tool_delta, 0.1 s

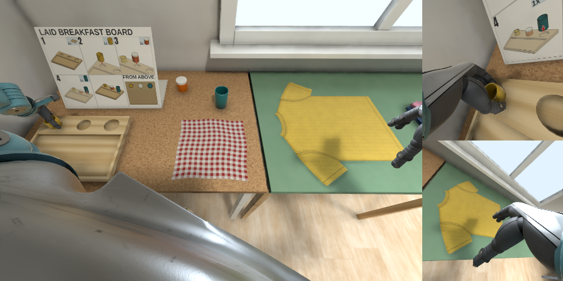R 418 330 208, 0 100 0, 47 0 88, 96, tips 15 -12 123, 21 106 124, 4 106 125. L -612 529 426, 0 100 0, 74 0 -67, 48, tips 15 -15 124, 21 -78 126, 4 -78 125. Base. Head 28 57. Camera 571, 0 84 54, 100 0 0

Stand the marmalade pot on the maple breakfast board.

Rt500500500 L500500489500500500508t500504500i500497500m500495500 B500500500
